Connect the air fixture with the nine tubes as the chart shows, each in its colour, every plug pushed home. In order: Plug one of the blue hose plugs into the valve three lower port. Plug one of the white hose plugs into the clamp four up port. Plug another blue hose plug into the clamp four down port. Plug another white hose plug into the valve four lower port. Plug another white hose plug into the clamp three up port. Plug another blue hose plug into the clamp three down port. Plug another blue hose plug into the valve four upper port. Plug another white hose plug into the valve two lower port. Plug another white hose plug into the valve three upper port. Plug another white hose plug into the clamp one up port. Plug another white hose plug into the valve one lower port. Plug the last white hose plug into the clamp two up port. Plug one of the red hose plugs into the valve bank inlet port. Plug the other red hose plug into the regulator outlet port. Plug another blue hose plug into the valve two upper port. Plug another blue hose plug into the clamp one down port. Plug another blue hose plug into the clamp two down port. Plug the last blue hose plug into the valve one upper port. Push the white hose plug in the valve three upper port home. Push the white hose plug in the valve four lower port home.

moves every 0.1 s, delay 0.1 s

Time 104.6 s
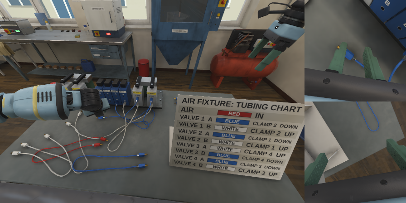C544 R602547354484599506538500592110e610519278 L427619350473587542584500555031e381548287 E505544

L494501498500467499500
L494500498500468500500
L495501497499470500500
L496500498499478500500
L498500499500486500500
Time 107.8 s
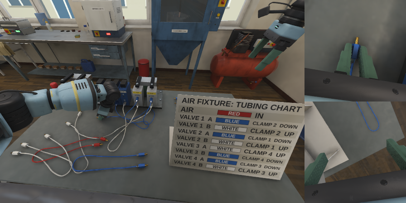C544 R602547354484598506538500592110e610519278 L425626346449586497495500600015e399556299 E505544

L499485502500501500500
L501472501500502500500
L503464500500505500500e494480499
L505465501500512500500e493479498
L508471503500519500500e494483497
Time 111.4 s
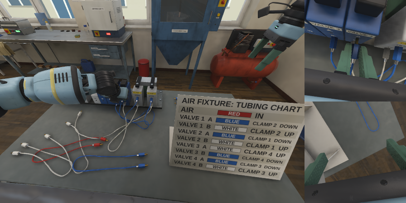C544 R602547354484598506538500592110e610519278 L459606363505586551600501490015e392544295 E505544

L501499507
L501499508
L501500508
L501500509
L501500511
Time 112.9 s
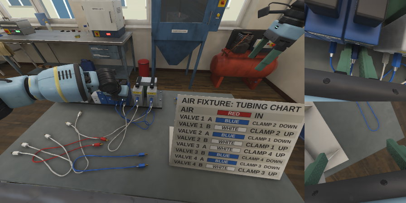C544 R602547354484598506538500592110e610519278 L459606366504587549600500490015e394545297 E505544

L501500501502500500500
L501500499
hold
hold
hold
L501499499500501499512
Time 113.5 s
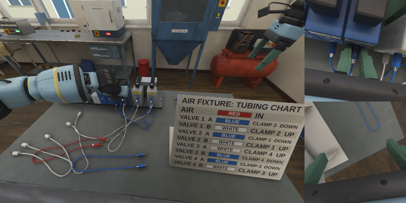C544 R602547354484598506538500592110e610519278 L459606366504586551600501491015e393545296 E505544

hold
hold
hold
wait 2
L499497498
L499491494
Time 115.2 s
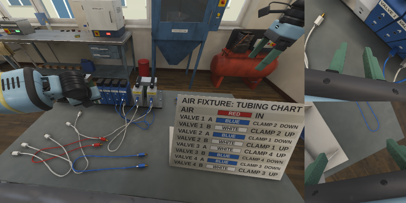C544 R602547354484598506538500592110e610519278 L420601348477586545588500547031e373543278 E505544

L444513481500473500500e484506477
L448518482500473500500e488507481
L458527485499476500500e493507489
L471533490500481499500
L483532494500488500500
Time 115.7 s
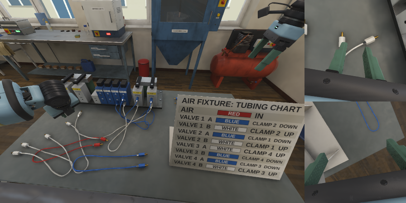C544 R602547354484598506538500592110e610519278 L392610338458587528555499584031e365546267 E505544

L493520497500495500500
L500510499
L501504500
hold
hold
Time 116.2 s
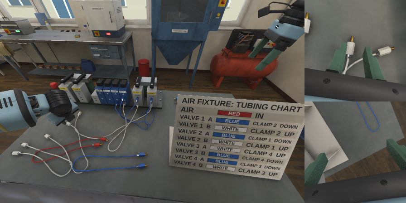C544 R602547354484598506538500592110e610519278 L387620336456587523545499589031e365549267 E505544

L498504498499499501500
L496509496499498501500
L496512497
L497512498500499500500
L499510499
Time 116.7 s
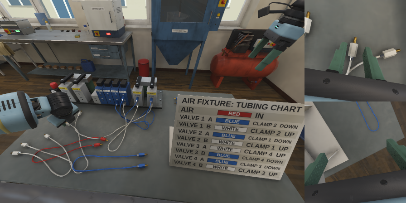C544 R602547354484598506538500592110e610519278 L386623335455587521543500590031e365550267 E505544

L500507500
L500504500
hold
hold
L500500500500500500469
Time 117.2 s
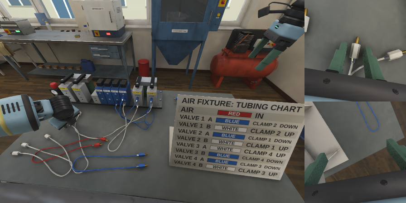C544 R602547354484598506538500592110e610519278 L386626335455587521543500590031e366551268 E505544

hold
hold
hold
hold
hold
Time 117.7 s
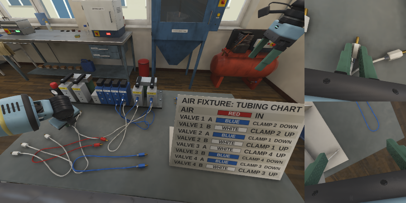C544 R602547354484598506538500592110e610519278 L386626335455587521543500590015e366551268 E505544

hold
L500493500
L502483501500502500500
L512469505500511500500
L523460510500521500500
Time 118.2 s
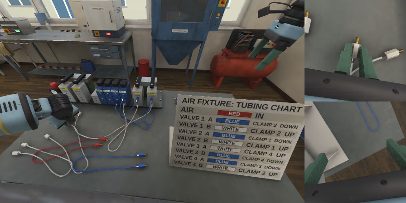C544 R602547354484598506538500592110e610519278 L386623335455587522544500590015e365550267 E505544

L533460514500527501500e500486501
L540467517500529501500e503487506
L547478520500531500500e508492513
L552489522500531500500e512496519
L554499521500531500500e515499522
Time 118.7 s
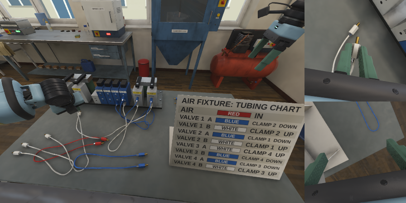C544 R602547354484598506538500592110e610519278 L405605344471586541582500557015e366544269 E505544

L554506521500531500500e516501522
L549519518500531499500e516505520
L542529516500529499500
L528527516501521500500
L515521516500512500500
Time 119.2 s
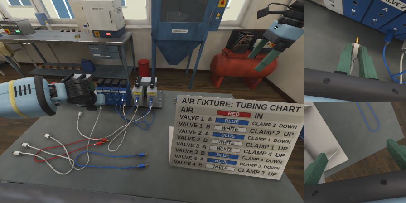C544 R602547354484598506538500592110e610519278 L432612354498587550600501503015e375546281 E505544

L506513513500505499500
L502506509
L500502505500500500500
hold
hold
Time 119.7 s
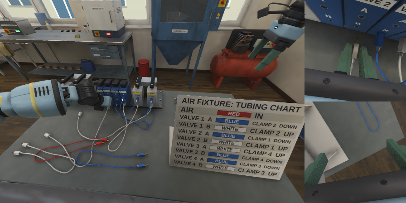C544 R602547354484598506538500592110e610519278 L437618360504587550600500492015e379549285 E505544

hold
hold
hold
hold
L499500502
L498499504501501500500
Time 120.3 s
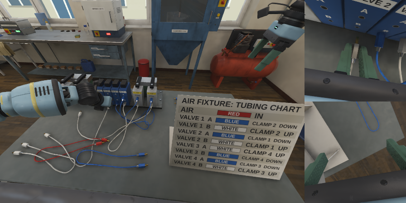C544 R602547354484598506538500592110e610519278 L437618360504587550600500492015e379549285 E505544

L498499505
L497499505501500500500
L498499506
L499499506
L501500505
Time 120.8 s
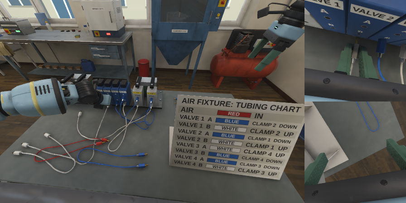C544 R602547354484598506538500592110e610519278 L435617364504586551600500491015e379549285 E505544

L501500505
L501500506
L500500506
L500500507
L501500508
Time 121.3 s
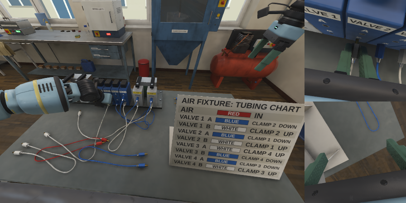C544 R602547355484598506538500592110e610519278 L436617366504586551600500491015e380549287 E505544

L501500509
L501500509
L501500511
L501501513
L501501514
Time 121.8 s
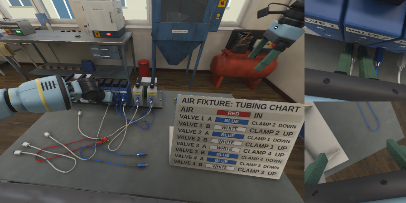C544 R602547355484598506538500592110e610519279 L436617368504587550600500491015e382549288 E505544

L500501502500500500500
L500501502501500500500
hold
hold
hold
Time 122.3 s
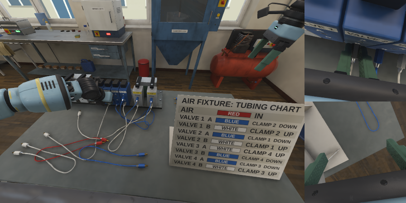C544 R602547355484598506538500592110e610519278 L436617368504587549600501491015e382549288 E505544

hold
L500500500502500499500
L500500498
L500500498
L500500498
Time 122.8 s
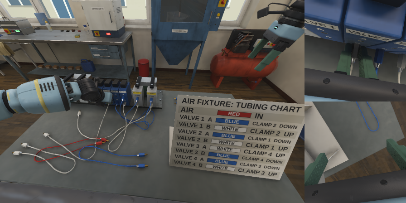C544 R602547354484598506538500592110e610519278 L436617368505586551600500491015e381550287 E505544

hold
hold
L500500499499500500512
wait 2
L500499500
L500494497
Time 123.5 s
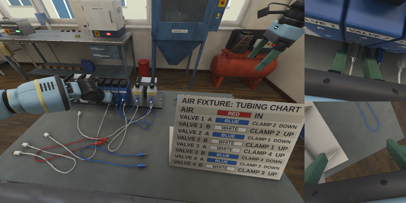C544 R602547354484598506538500592110e610519278 L436617368505586551600500491027e381550287 E505544

L499488493
L499478487
L496472483500499500480
L485475484500497501500
L472483487500495501500
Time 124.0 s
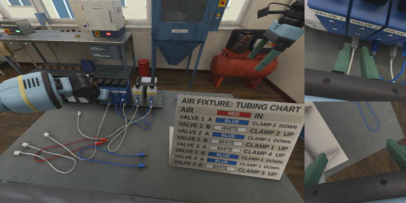C544 R602547354484598506538500592110e610519278 L434607362504586551600500492013e377547283 E505544

L459491492499492500500e481494477
L450498494499490499500e481496475
L447502496499489500500e483500476
L448506495499489500500e485502477
L452513496500489500500
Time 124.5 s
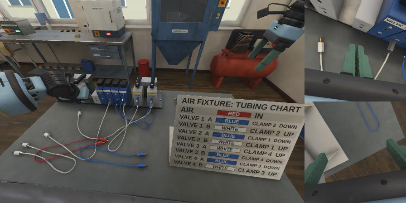C544 R602547354484598506538500592110e610519278 L410604357495587550600500509003e367544271 E505544

L457521496500489500500
L470527497499491500500
L481530498499494501500
L492523499500497501500
L498513500
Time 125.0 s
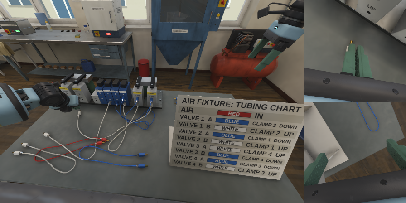C544 R602547354484598506538500592110e610519278 L392617355487587548597501525003e364548265 E505544

L500506500
hold
hold
hold
L499502499500499499500
L498505497501498499528
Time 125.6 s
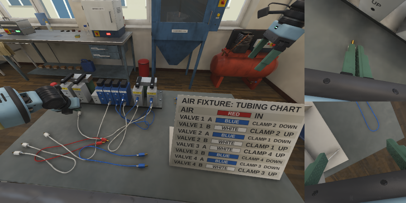C544 R602547354484598506538500592110e610519278 L392619355487587548597501525003e364549265 E505544

L497507497
L498507497500499500500
L499505498500499500500
L500503499
L500506500
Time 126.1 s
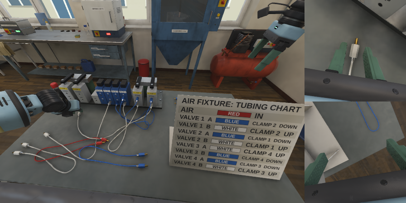C544 R602547354484598506538500592110e610519278 L391623354486586548596500528031e363550264 E505544

L500510500
L501510500
L500508501
L500505500
hold
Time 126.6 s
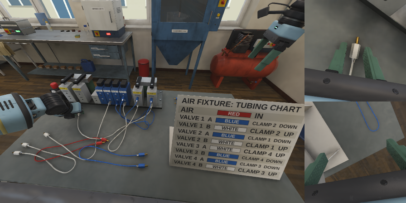C544 R602547354484598506538500592110e610519278 L391627354486586548596500528031e364551265 E505544

hold
L500501500500500500469
hold
hold
hold
hold
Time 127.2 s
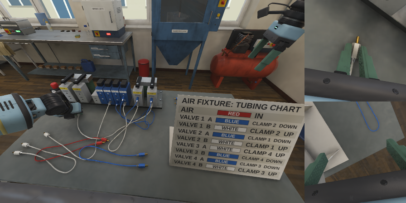C544 R602547354484598506538500592110e610519278 L391627354486586548596500528015e364551265 E505544

hold
hold
L501494501
L501485500e498492498
L500471500
L503461500500501500500
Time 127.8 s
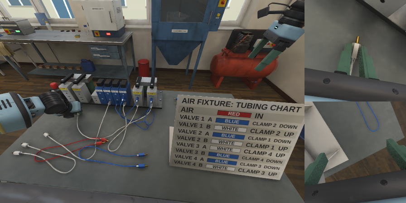C544 R602547354484598506538500592110e610519278 L392624354486586548596500528015e364550264 E505544

L512456500500503500500
L522458500500506500500
L536468500499508500500
L547479501499509500500e509492517
L553488501500509500500e513493522
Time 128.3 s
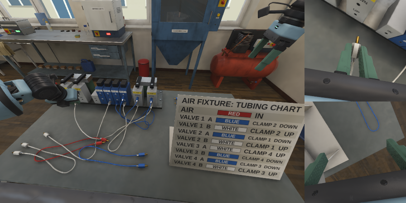C544 R602547354484598506538500592110e610519278 L401603354490587549598500520015e363545264 E505544

L556495501500510500500e516496525
L558499501500510500500e519498528
L558501500500510500500e522499529
L556504500500509499500e525500529
L552509501500509499500
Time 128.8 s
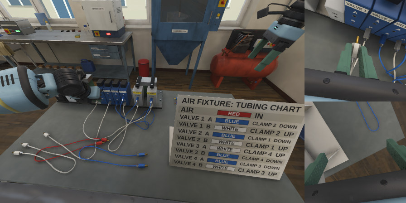C544 R602547354484599506538501592110e610519278 L432600354499587550600500502015e373543279 E505544

L534515506500507500500
L516514512
L505510512
L502505509500501500500
hold
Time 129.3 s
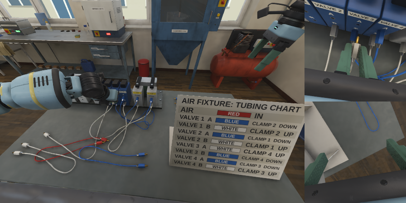C544 R602547355484598506538500592110e610519278 L448606358504587550600500492015e383545289 E505544

L500500501
hold
hold
L500500500
hold
L499500502
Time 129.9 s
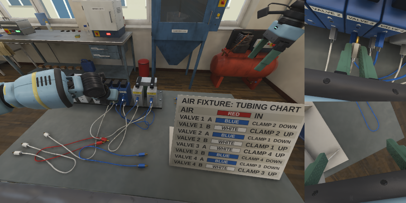C544 R602547355484598506538500592110e610519278 L448607360505587550600500491015e383546289 E505544

L498500504501499500500
L498500505
L498500505
L499500505
L500500506
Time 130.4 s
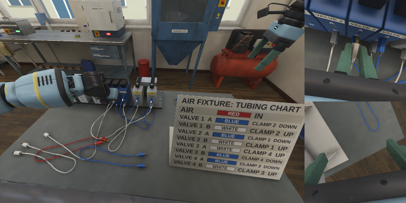C544 R602547355484598506538500592110e610519278 L447607362504586550600500492015e384546289 E505544

L500500506
L500500505
L501500505
L500500506
L500500507
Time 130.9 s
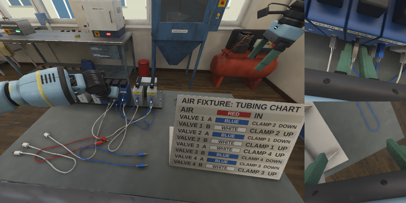C544 R602547355484598506538500592110e610519278 L447606365504586550600500492015e385546291 E505544

L500500508
L500500508
L500500510
L501501512
L501501513e504498503
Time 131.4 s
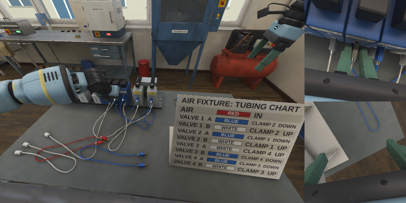C544 R602547355484598506538500592110e610519279 L447606367504587549600500492015e386546292 E505544

L501501512e504497503
L501501514
L501501516
L500501503502500499500
hold
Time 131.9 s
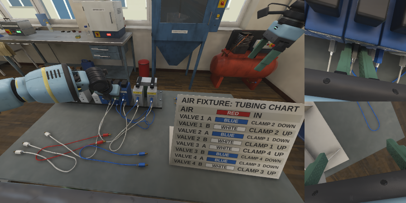C544 R602547355484598507538500592110e610519279 L448607368504588548600500492015e388545294 E505544

L500501503501500500500
hold
hold
hold
L500501501502500499500
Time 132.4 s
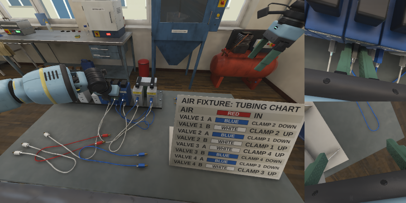C544 R602547355484598506538500592110e610519279 L447606367504587549600500492015e387546292 E505544

L500501499
hold
L500500499
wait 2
L500500499500500500512
hold
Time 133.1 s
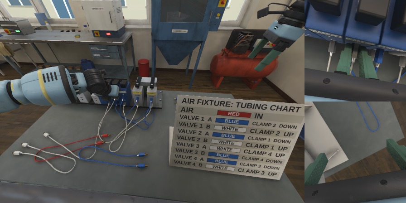C544 R602547355484598506538500592110e610519278 L447606367505586551600499492015e386546291 E505544

L500500500
hold
hold
hold
L500497498
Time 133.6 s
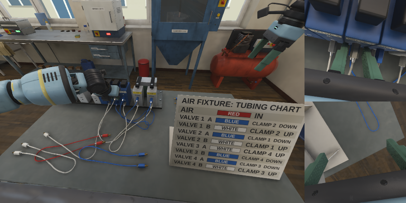C544 R602547355484598506538500592110e610519278 L447607367505586550600499492027e386546291 E505544

L499490494
L495483488500498500504
L487479482500495501500
L474484477500490500500
L458494474500484500500e475496475
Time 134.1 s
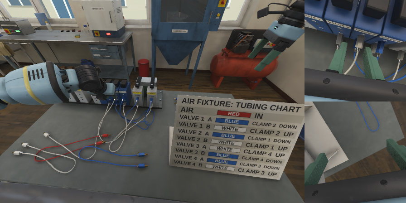C544 R602547355484598506538500592110e610519278 L443599360502586551600500497031e382543288 E505544

L447503472499479500500e472499470
L445505471499478500500e474501468
L445506471500478500500
L445504471500477500500
L444507470499477500500
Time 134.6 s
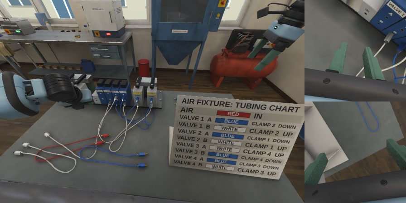C544 R602548355484598506538500592110e610519278 L415601345482586548593499536031e368544271 E505544

L445505471499478501500
L445505471499478501500
L446506471500478500500
L448510472500477500500
L452516473500477500500
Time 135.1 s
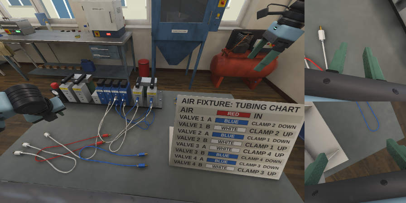C544 R602548355484598506538500592110e610519278 L385604329464586535570500572031e358546251 E505544

L460525477499480500500
L472533484499484500500
L484531491500490501500
L494521497500496501500
L499510500500499500500
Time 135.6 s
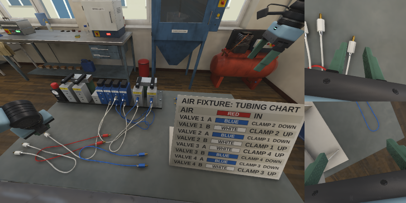C544 R602548355484598506538500592110e610519278 L368618319455586523546501589031e356548243 E505544

L501504500
hold
L500500500
hold
L499503500
L496508500
L495512500
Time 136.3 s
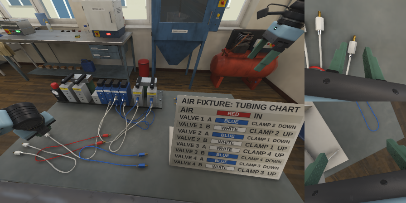C544 R602548355484598506538500592110e610519278 L368620319455586523546500589031e356548244 E505544

L496514500501501500500
L498514500
L499510500
L500506500
hold
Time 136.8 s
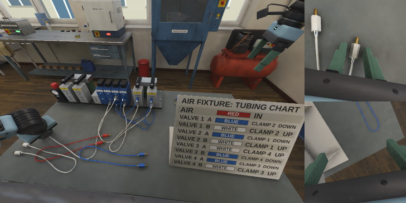C544 R602548355484598506538500592110e610519278 L367627319455586524546500589031e356549245 E505544

hold
L500501500500500499469
hold
hold
L501501501500500500500
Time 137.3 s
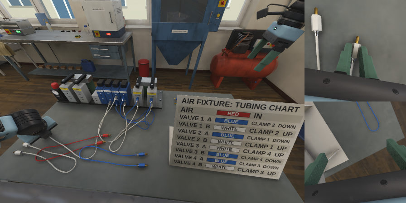C544 R602548355484598506538500592110e610519279 L366627319456586523546500589015e356549245 E505544

hold
hold
hold
L500494501
L500484503500502500500
L501471511500510500500
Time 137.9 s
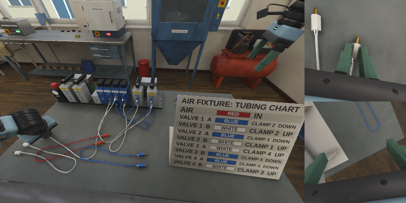C544 R602548355484598506538500592110e610519278 L367626319456586523546500589015e356549245 E505544

L502463521500520500500
L502462528500526500500
L503466533500529501500
L503474540500530501500
L504484544500531500500
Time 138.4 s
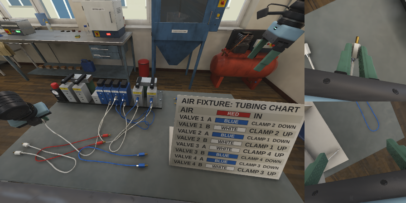C544 R602548355484598506538500592110e610519278 L368608331467586538576500565015e355546242 E505544

L505496546500531500500
L504507545500531501500
L504520540501531501500
L504529534501528500500e510505527
L504528528500520500500
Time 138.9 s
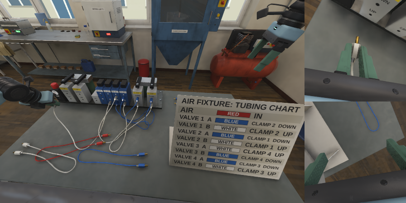C544 R602548355484598506538500592110e610519278 L370607353491587549598500518015e359548254 E505544

L503519523500512501500
L502512515500506501500
L501506508
L500502503
L500501501
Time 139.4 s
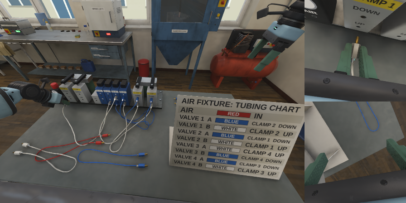C544 R602548355484598506538500592110e610519278 L371618366504586550600500491015e364551264 E505544

hold
hold
hold
hold
hold
